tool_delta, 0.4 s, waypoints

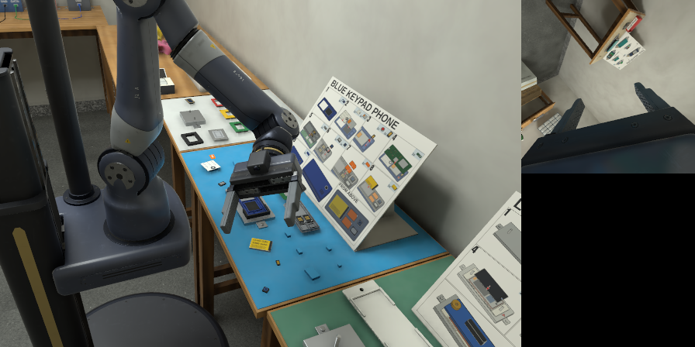R 21 402 482, -15 21 -97, 89 -39 -22, 95. Base. Camera 1460, 4 55 84, 100 -7 0

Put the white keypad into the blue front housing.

R548463401490548480460 B500500500
